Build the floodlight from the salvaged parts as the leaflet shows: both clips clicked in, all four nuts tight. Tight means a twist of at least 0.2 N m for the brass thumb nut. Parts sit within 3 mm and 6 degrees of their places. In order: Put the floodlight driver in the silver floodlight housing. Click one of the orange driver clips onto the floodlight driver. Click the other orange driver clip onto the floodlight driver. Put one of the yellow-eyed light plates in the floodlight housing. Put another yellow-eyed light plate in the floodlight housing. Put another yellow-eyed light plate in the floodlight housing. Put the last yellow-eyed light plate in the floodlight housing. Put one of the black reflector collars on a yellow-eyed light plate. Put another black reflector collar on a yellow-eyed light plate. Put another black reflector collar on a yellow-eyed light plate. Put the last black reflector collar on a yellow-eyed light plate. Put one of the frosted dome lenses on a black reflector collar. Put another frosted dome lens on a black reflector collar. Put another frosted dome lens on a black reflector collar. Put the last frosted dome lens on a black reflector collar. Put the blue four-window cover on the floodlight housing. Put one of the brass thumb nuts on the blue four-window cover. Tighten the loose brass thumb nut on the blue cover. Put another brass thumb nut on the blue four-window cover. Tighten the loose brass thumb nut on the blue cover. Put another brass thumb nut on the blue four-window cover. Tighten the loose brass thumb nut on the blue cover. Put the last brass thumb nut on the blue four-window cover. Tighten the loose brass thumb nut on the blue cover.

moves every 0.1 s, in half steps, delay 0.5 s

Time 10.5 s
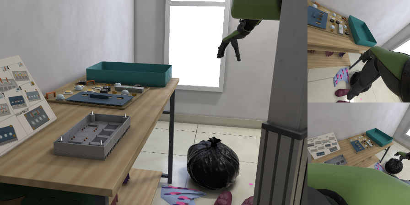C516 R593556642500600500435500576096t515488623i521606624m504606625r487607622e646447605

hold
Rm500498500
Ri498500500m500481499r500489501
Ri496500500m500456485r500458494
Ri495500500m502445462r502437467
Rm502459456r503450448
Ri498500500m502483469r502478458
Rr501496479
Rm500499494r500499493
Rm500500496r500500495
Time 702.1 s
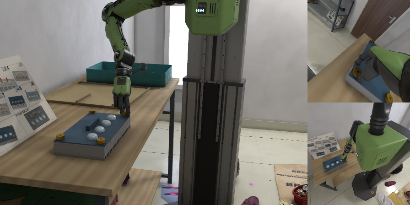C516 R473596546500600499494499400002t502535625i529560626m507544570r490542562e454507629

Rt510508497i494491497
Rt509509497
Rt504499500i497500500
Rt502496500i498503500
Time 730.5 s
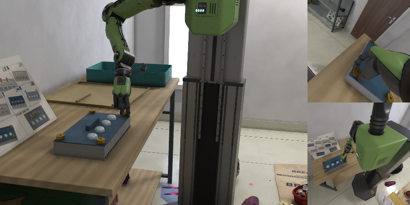C516 R473597546501600499494499400001t502536625i529560626m507545569r490541561e455508629

Rt511508498i493492498
Rt510509497
Ri497490498
Rt504499500i498501500
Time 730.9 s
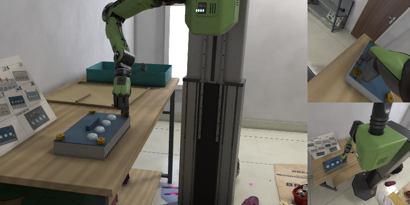C516 R473597546501600499494499400007t506532625i524564626m507545569r490541561e455508629

Rt503496500i498504500
Rt502495500i499505500
Rt496497499i503503499
Rt489500500i511499500
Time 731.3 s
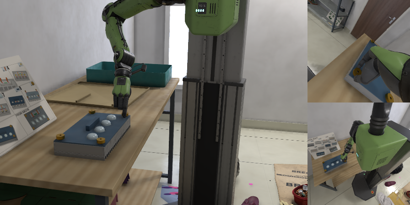C516 R473597546501600498494499400011t513530625i516566626m507545569r490541561e455508629

Rt484505500i515495500
Rt486508500i514492500
Rt494509500i506492499
Rt502510499i498491498
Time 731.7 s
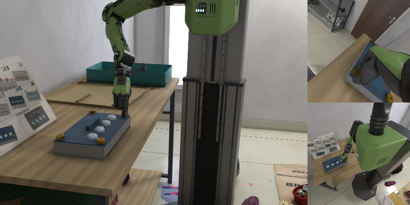C516 R473597546500600499494499400017t515525625i515570626m507545569r490541561e455508629

Rt508511499i494490498
Rt509507500
Ri495493498
Rt509504500i495494498
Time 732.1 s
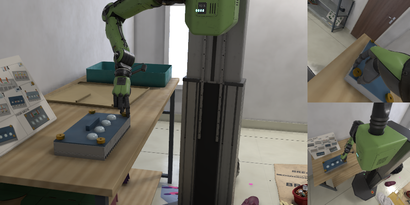C516 R473597546500600499494499400007t498532625i532563626m507545569r490541561e455508629

Rt510505499i494494498
Rt511505498i493494497
Rt512506498i493493497
R499500502t512507498i493492497
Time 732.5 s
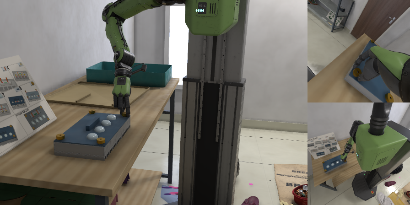C516 R473597546501600498494499400002t501536625i529560626m507545569r490541561e455508629

Rt512508497i494491497
Rt512508498
Rt509498500i497501500
Rt508496500i498503500
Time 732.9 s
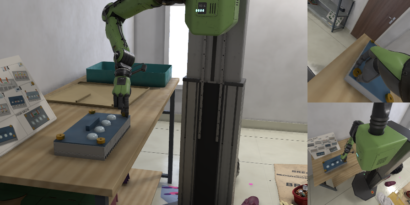C516 R473597546500600499494499400007t506532624i523564626m507545569r490541561e455508629

Rt507494500i498505500
Rt500496500i501503500
Rt492499500i508501500
Rt485504500i513496500
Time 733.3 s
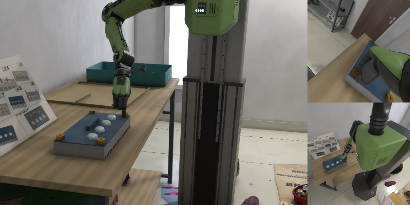C516 R473597546500600499494499400010t509530624i516566626m507545569r490541561e455508629

Rt484508500i515493500
Rt490508500i509492499
Rt499509500i501492499
Rt506510499i495490498
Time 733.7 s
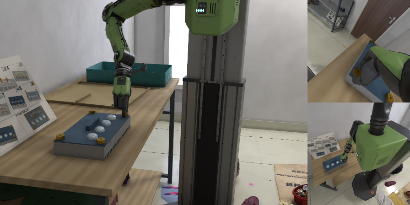C516 R473597546500600499494499400017t513525624i517570626m507545569r490541561e455508629

Rt509510499i494490498
Rt508505500i495493498
Rt509505500
Rt510505499i495494497
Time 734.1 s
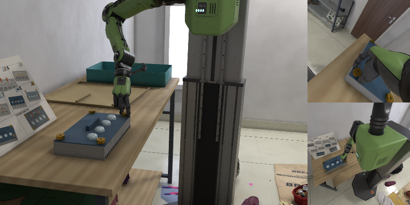C516 R473597546500600499494499400005t498533625i531561626m507545569r490541561e455508629

Rt511505498i494494497
Rt512505498i493494497
Rt512505498i492493498
Rt513507498i493492498
Rt513508498i495491498
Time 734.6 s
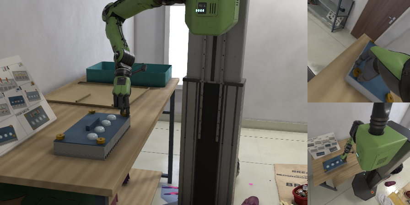C516 R473597546501600498494499400003t502535625i527561626m507545569r490541561e455508629

hold
Rt508505499i499493498
Rt508499500i499500499
Rt508494501i499505500
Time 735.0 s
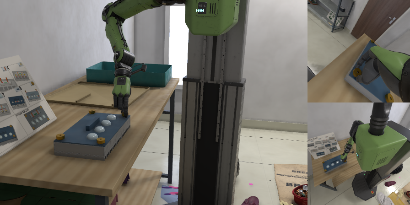C516 R473597546500600499494499400008t507532624i519566626m507545569r490541561e455508629

Ri499505500
Rt502497500
Rt499498500
hold
